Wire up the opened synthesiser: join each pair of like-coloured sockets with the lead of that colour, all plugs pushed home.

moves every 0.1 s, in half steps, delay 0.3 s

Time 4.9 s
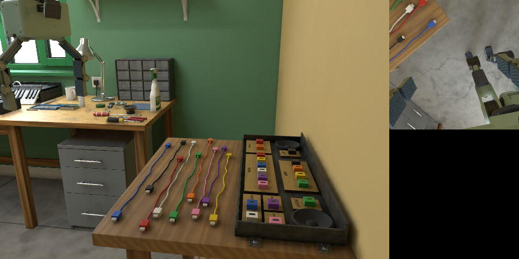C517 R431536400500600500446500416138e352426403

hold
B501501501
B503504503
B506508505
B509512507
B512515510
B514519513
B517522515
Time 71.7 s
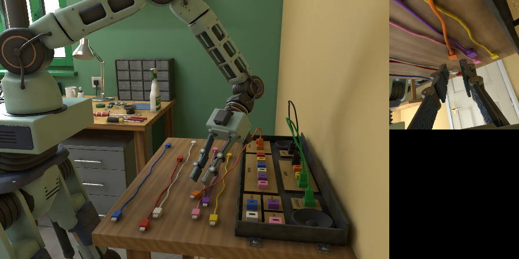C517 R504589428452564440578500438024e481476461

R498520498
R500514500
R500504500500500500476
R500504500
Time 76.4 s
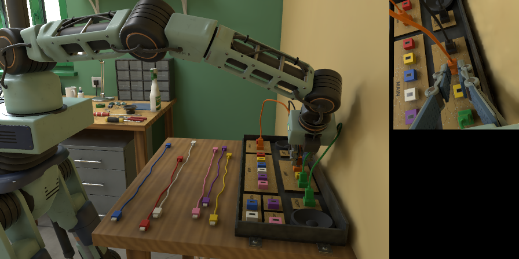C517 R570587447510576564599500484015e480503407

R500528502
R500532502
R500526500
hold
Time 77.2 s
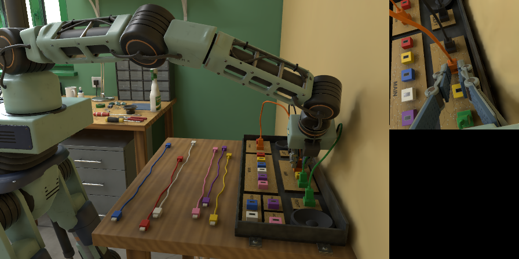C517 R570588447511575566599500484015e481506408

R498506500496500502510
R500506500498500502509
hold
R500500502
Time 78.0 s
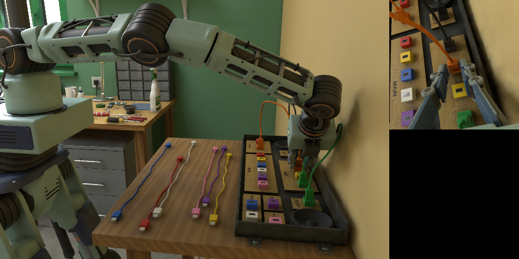C517 R570589447510576564599500484024e481505408

R493458489498508484500
R487462490493516479500
R479466493490522471500
R465470494492524471500
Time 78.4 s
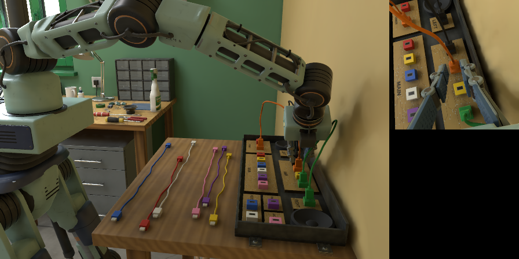C517 R569582445518576563598493480024e477496403

R442480501496522480500
R422488508497518490500
R413492515498514496500
R411496517500512500500
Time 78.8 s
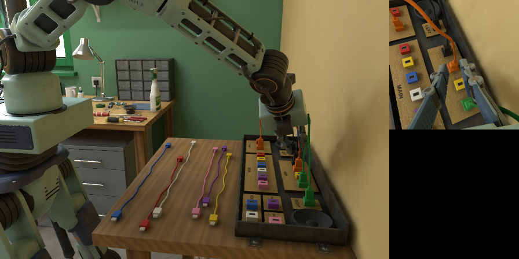C517 R563575443542573553590473466024e463478393

R409496515500512502500
R409496514500512502500
R411496515502512502500
R418496518509518507500
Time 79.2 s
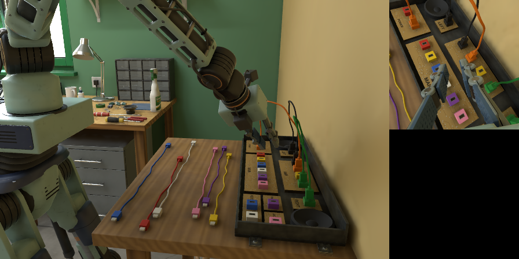C517 R545573446551573547584469456024e449466388

R436494522527532525500
R459492525543546541500
R481492527551554552500
R497492525553554556500
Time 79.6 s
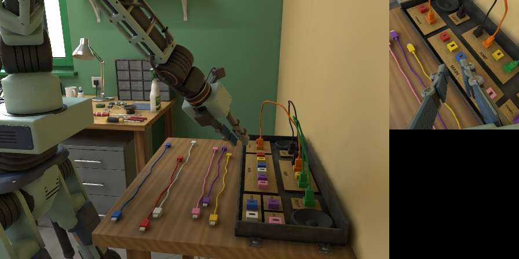C517 R526572449554573543579475444024e437459385

R503492526552554558500
R503492524550554560500
R503492526546556561500
R503492524544556563500
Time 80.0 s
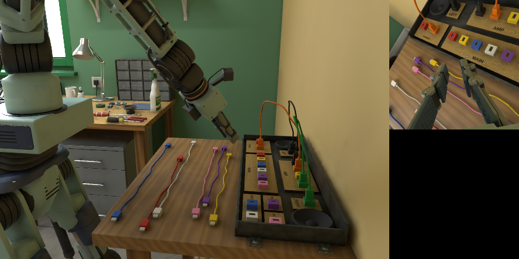C517 R523570455545574551549527417024e437455389

R501492524543556565500
R501492522539554566500
R501492524537554570500
R501492524535554570500
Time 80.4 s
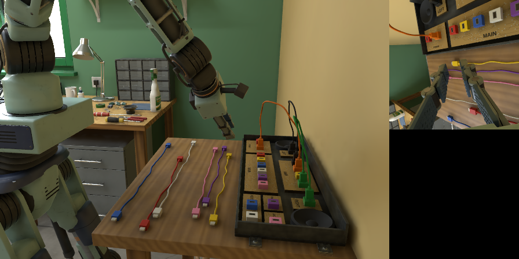C517 R523568460533573560491565425024e444450400

R501494524531554573500
R501502524529554573500
R503522526527554573500
R504546528525550569500
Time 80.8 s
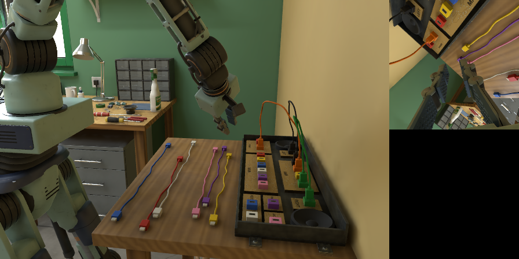C517 R524566465523570568432561460024e451449410

R504568528517544558500
R505578524511534543500
R504572518508526529500
R503554512504516518500
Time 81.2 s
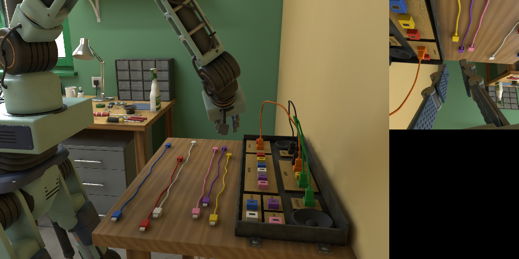C517 R524573471514566574402520501024e461454415

R501526506501508508500
hold
hold
hold
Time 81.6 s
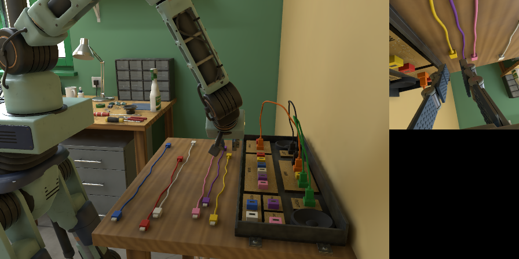C517 R525587474513565575402499517024e469465415

R502506516500502498500
R504512534500504498500
R505518538
R506520530500504500500
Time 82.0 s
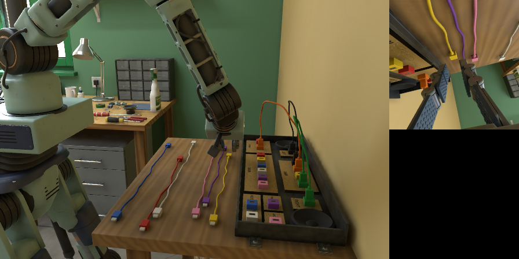C517 R525587474513565575402499518024e470466415

R504522518
R501522510
R503520506
R500520502
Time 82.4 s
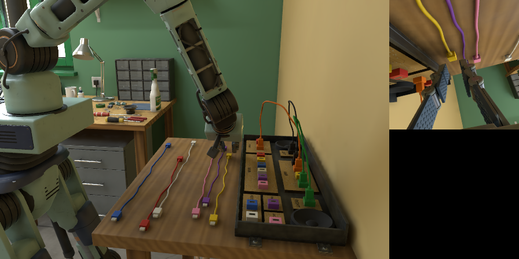C517 R526591482516565574402500521024e472469416

R500512500
R500504500500500498476
hold
hold
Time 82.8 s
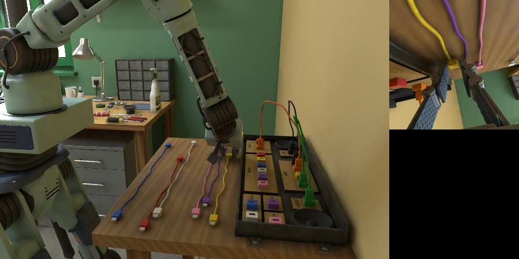C517 R526595483516565574402500521024e474472416

hold
hold
hold
hold
